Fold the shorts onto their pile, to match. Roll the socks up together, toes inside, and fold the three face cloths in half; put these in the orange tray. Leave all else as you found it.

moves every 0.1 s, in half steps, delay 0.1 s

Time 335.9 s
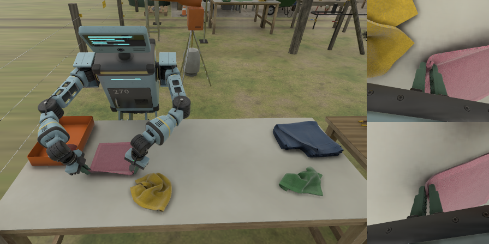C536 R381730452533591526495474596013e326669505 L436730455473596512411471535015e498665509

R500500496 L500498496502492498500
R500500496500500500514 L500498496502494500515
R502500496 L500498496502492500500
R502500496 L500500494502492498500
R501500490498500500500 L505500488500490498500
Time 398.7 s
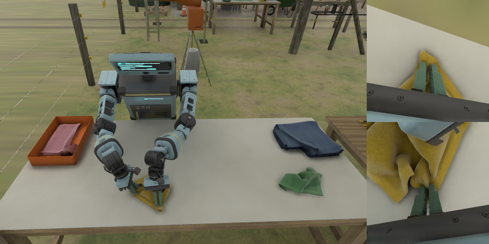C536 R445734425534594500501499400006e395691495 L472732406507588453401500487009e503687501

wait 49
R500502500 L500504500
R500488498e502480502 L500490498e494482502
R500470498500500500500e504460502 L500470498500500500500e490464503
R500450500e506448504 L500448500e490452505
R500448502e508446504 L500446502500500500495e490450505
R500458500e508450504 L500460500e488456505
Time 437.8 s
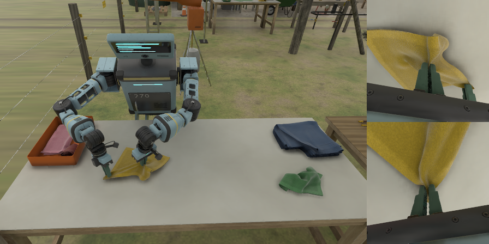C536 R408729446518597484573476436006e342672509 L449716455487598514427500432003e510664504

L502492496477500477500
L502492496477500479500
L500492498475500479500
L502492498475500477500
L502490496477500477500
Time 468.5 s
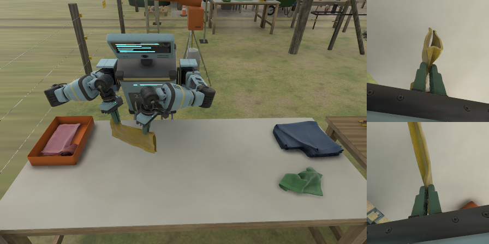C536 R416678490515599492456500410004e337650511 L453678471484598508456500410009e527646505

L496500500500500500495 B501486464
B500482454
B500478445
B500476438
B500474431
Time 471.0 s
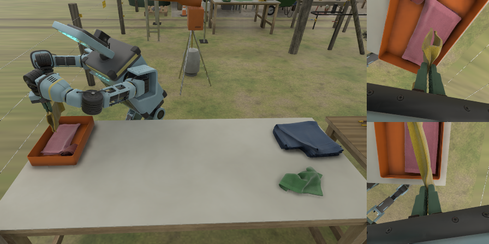C536 R304678557505598483404500470004e264650629 L316678517495598517405500469006e391646488

hold
hold
hold
hold
hold
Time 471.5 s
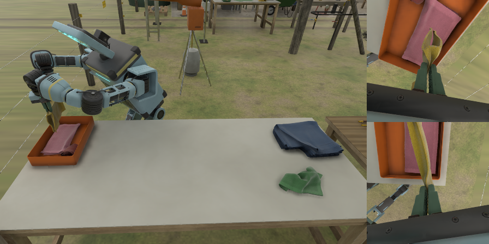C536 R304678557505598483404500470004e264650629 L316678517495598517405500469006e391646488

hold
R499508482500510500500 L488508478500510500500
R500518462500520500500 L473518457500520500500
R500522453500522500500 L467524448499524499500
R498522455500522500500 L469522450497524500500
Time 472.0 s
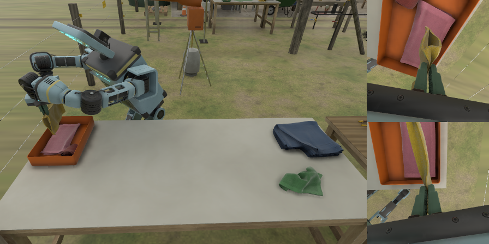C536 R304681552504599483402500479004e265651626 L312681511497598518402501478006e389647489

R498520458500522500500 L469520450499524501500
R500518459497522500500 L471520455499522501500
R499512473497514500500 L484512471499514501500
L493504490
hold
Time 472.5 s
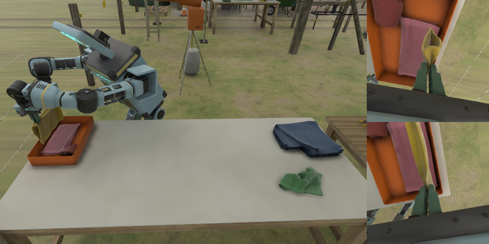C536 R303685542501598482400500495004e267653617 L306685500499598518400500495006e382648495

L501498501
hold
hold
R501498499
hold
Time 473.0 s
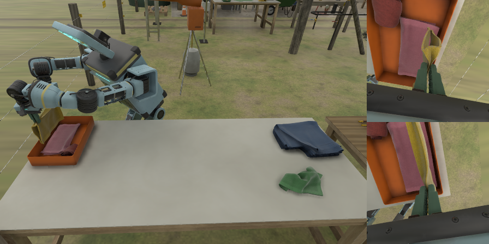C536 R303685543501598482400500495004e267653617 L306685501499598518400500495006e382648495

hold
L499500499
hold
hold
hold
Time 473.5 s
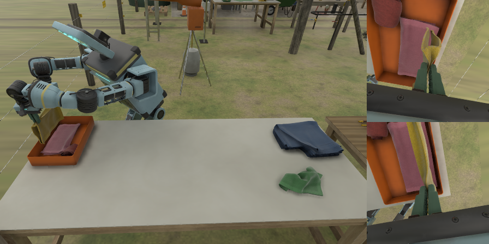C536 R304685542501598482400500495004e267653617 L305685500499598518400500495006e382648495

hold
hold
hold
hold
hold
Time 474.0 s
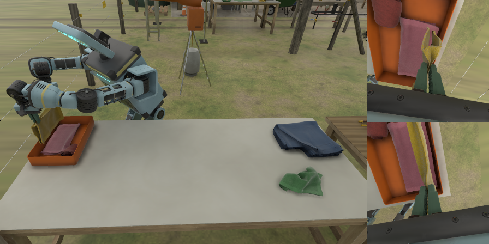C536 R304685542501598482400500495004e267653617 L305685500499598518400500495006e382648495

hold
hold
hold
hold
hold
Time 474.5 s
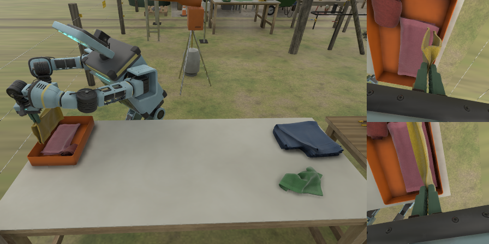C536 R304685542501598482400500495004e267653617 L305685500499598518400500495006e382648495

hold
hold
hold
hold
hold
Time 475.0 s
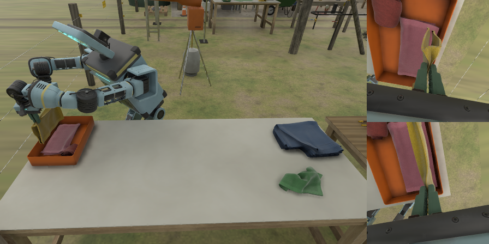C536 R304685542501598482400500495004e267653617 L305685500499598518400500495006e382648495

hold
hold
hold
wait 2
R494516500500500506500 L494516500498502504500
R487532498501500510500 L489532500498502510500
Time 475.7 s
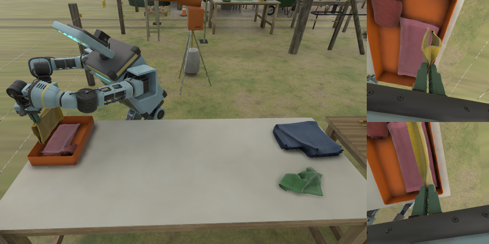C536 R303686542499598482400498495004e267653617 L305686501498599517400499495006e382648494

R484538498500502511500 L487538498500502511500
R487538498498502513500 L487536498501502513500e514520486
R494538500498500516500 L493538498500500517500e527522477
R501538501500500520500 L501540499498500518500
R506538500500500520500 L506538500498500521500
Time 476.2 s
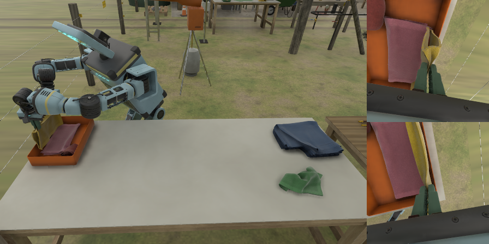C536 R301696542488598481401487495004e267656617 L303696500487598517401487495006e386654491

R506538500500500520500 L506536500498500521500
R514526500500500517500 L513524502500502517500
R523514501500500511500 L523514503501502513500
R527506502498500510500 L528508501500500511500
R527506502500500511500e511492473 L528508501500500508500
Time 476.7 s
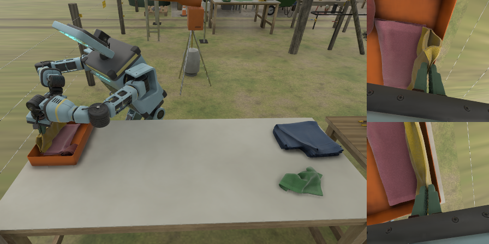C536 R305703542474595481404472495004e269658612 L307703501472595516404472496006e397662484

R528508501501500510500 L527506502500500508500
R528510501500502508500 L527508502500500508500
R531518501 L531518501501500507500
R532528502 L534528501
R532532502e512502478 L532532502
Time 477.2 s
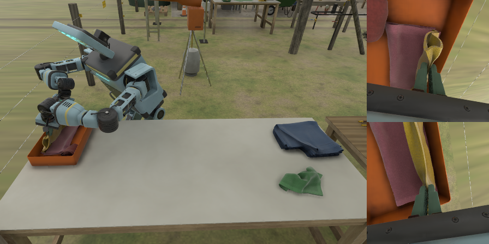C536 R313707543467592481406466496004e272658605 L315707501465592516406466495006e409666479

R534532501e512492478 L532534502
R528534501501498499500e510500482 L528534501499500499500
R525536501502498496500e507514487 L525536501499500496500
R521538502500500494500e507522490 L523538501e514510498
R523536501499500496500 L521536502500500497500
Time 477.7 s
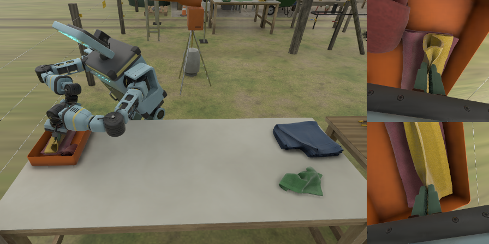C536 R321717543469593481405468495004e275661599 L323717501468593516405468495006e417671477

R524540502500500494500 L524540502500500494500
R523542501502500493500 L524542502500500492500
R513526499500500494500 L514526500
R503510500
hold
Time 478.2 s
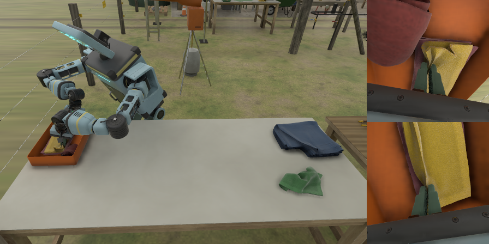C536 R326725543474595481404472495004e277667598 L328725502472595516404472495006e420674477

hold
R506500500501498499500 L508500500501496499500
R508500500500494497500 L518500502500494497500
R511498500500492497500 L523498501500492497500
R511498500500490497500 L523498501500492497500
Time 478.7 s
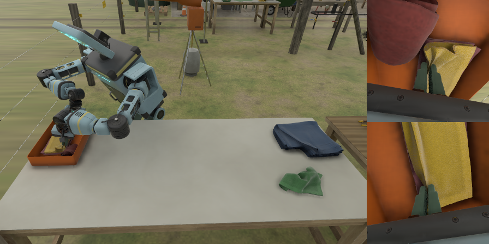C536 R327725543475595480404474492004e277667598 L331725502473595515404474492006e421674477

R511500500500490497500 L523500501500492497500
R508500500500492497500 L521500502502492496500
R506500500 L513500502
L504500502501496499500
hold
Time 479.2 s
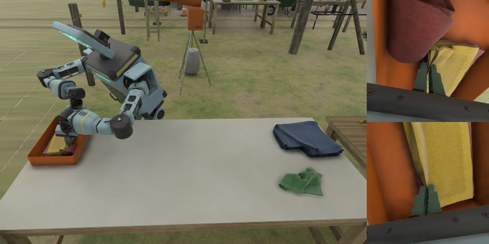C536 R329725543479595479404475486004e277667598 L335725502474596514404476486006e425673476

hold
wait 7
R499496501 L499498499
R489484500 L484484498500502500500
R477470499500504500500 L470468498500504500500
R472462499 L462462498500504500500
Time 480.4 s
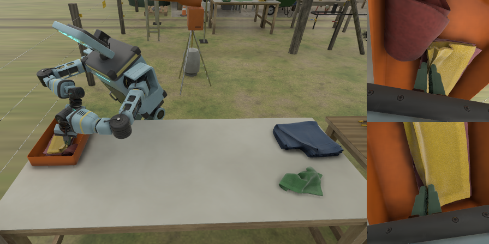C536 R328723543478595479404475487004e276666599 L333722502474596514404476487006e424673476

R472462499501504499500 L463464499500504500500
R472464499501506499500 L465464498500504500500
R470464498500506500500 L465462498500504500500e462474506
R470462498499502496500 L465462498499502496500
R470462501502500490500e484476529 L469462499499500490500
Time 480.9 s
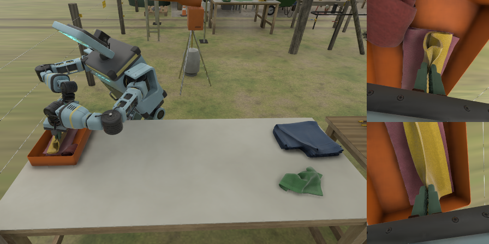C536 R319711543479596480403477492004e272660605 L322711501476596515403477491006e411666478

R469462499502500487500e484478532 L469464499502500487500
R470462498502500487500e487484529 L470462498502500487500
R470462498500500489500e488486528 L470462498502500487500
R472460499500500489500e489486527 L473460498500500486500
R479448498500494486500e491480525 L486446497500494486500
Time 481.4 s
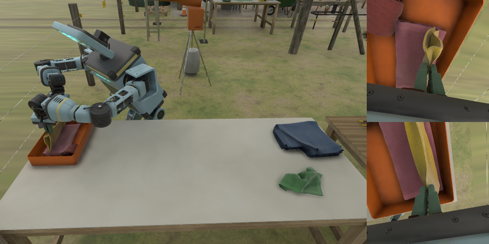C536 R311702543489598482401487491004e269655612 L315702501486598517401488491006e400660482

R486432494502488484500 L503432497502488487500
R492426494503486486500 L511428495503486486500
R495432491503486489500 L514432495503486486500
R499452479502480493500 L529452489502480490500
R508474468500472497500 L544474483500472497500
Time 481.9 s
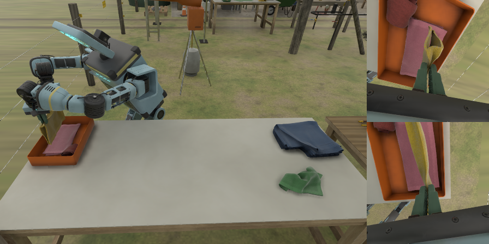C536 R308684541503598483402499480004e268649615 L316684500496598517402499480006e393650486

R512484464500470500500 L553486477500468500500e559494469
R512484464500470500500 L554486479501468499500e562492472
R511484465500470500500 L553484480501470499500
R509486466499470501500 L549484481500472500500
R506492478499482501500 L530492488500482500500
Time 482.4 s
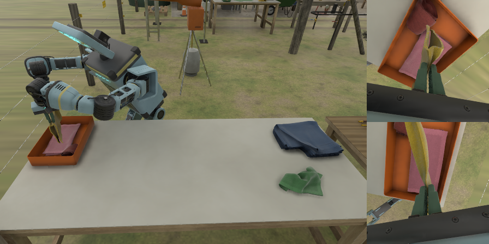C536 R311679530509598485413500451004e273647604 L331679494491599515413500451006e410647478

R502498493500494500500 L510498496
hold
hold
hold
L501500499500498500500
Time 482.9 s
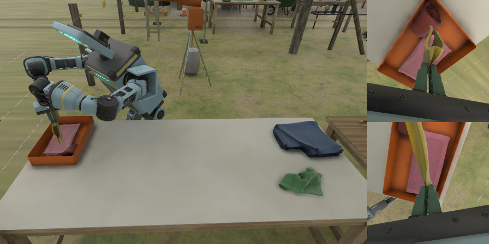C536 R311679529509598485414500449004e273647604 L333679493491598515414500449006e411647477

R503502500
hold
hold
hold
hold
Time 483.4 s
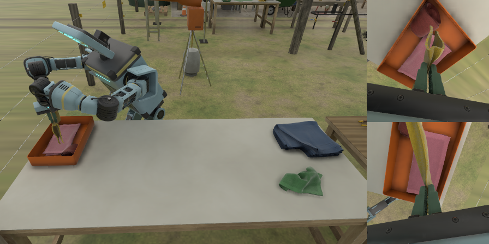C536 R312679529509598485414500449004e273647604 L333679493491598515414500449006e412647477

hold
hold
hold
hold
hold
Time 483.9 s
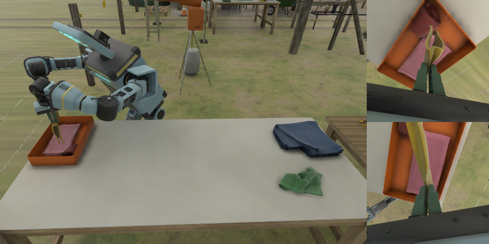C536 R312679529509598485414500449004e273647604 L333679493491598515414500449006e412647477

hold
hold
hold
hold
hold
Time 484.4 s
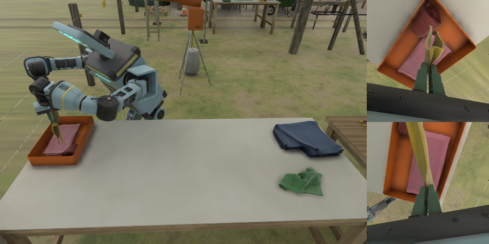C536 R312679529509598485414500449004e273647604 L333679493491598515414500449006e412647477

hold
hold
hold
B500501505
B501502517
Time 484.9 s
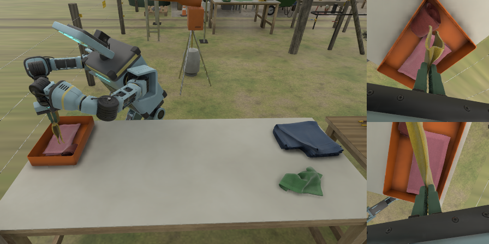C536 R312679529509598485414500449004e273647604 L333679493491599515414500449006e412647477

B502503532
B503504545
B503505556
B503505564
B503506570
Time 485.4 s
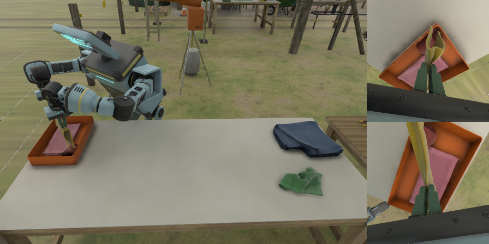C536 R329679511512598487425500434004e278647577 L357679479489598513425500434006e437647478

L500500500 B504506571
B504506570
B503506565
B503505557
B503504547
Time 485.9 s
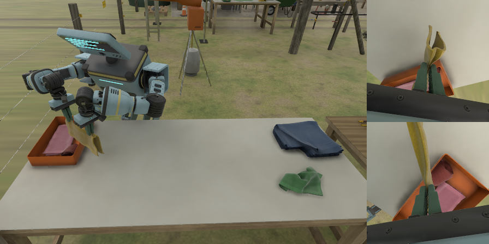C536 R356679493514598490442500418004e289647548 L390679469486598510443500418006e466647486

B502503534
B501501520
hold
hold
hold
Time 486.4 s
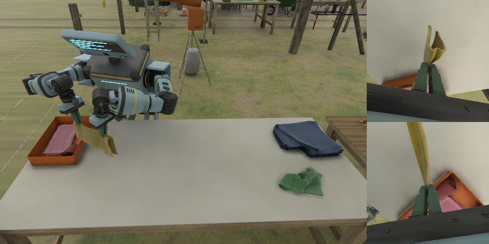C536 R367679488515598491450500413004e297647534 L403679467485598509450500413006e480647492

hold
hold
hold
hold
hold
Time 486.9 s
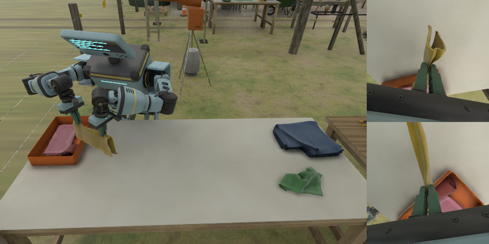C536 R367679488515598491450500413004e297647534 L403679467485598509450500413006e479647492

hold
hold
hold
hold
hold
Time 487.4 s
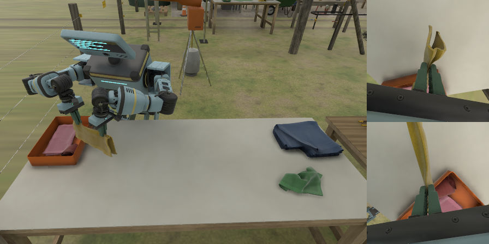C536 R367679488515598491450500413004e297647534 L403679467485598509450500413006e479647492

hold
hold
hold
hold
hold
